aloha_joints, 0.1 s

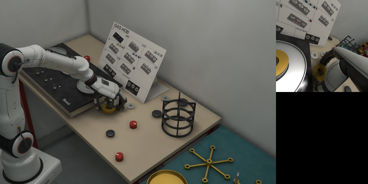R joints 5 2 126 -59 43 74, 549 -125 23, -1 1 -100, 58 -81 -2, 78, tips 21 17 176, 34 116 178, 9 116 178, -14 57 93, -30 56 85. Torso joints 367. Base. Camera -591 -940 1187, 69 39 -61, 49 -87 0
[0.084, 0.033, 2.203, -1.034, 0.749, 1.294, 0.57, 0.021, 0.017, 0.176, 0.034, 0.116, 0.178, 0.009, 0.116, 0.178, -0.014, 0.057, 0.093, -0.030, 0.056, 0.085, 0.367, 0.000, 0.000, 0.000]

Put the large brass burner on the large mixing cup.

[0.084, 0.033, 2.204, -1.035, 0.748, 1.297, 0.56, 0.021, 0.019, 0.176, 0.034, 0.115, 0.178, 0.009, 0.115, 0.178, -0.014, 0.057, 0.093, -0.030, 0.056, 0.085, 0.367, 0.000, 0.000, 0.000]
